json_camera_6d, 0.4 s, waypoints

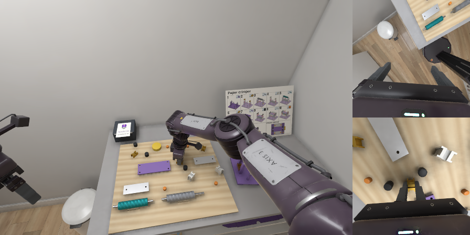R 18 222 851, 0 77 64, -21 63 -75, 19. L -385 170 405, 0 77 64, 89 29 -35, 110. Base. Camera 741, 0 -77 -64
{"right": {"position": [0.018, 0.222, 0.851], "rotation": [0.977, 0.136, -0.162, -0.211, 0.626, -0.751], "gripper": 0.019}, "left": {"position": [-0.385, 0.170, 0.405], "rotation": [0.452, -0.570, 0.686, 0.892, 0.287, -0.349], "gripper": 0.110}, "base": [0.000, 0.000, 0.000]}

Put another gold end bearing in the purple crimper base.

{"right": {"position": [0.021, 0.200, 0.833], "rotation": [0.977, 0.136, -0.163, -0.212, 0.620, -0.756], "gripper": 0.011}, "left": {"position": [-0.384, 0.169, 0.405], "rotation": [0.450, -0.569, 0.688, 0.893, 0.287, -0.346], "gripper": 0.110}, "base": [0.000, 0.000, 0.000]}
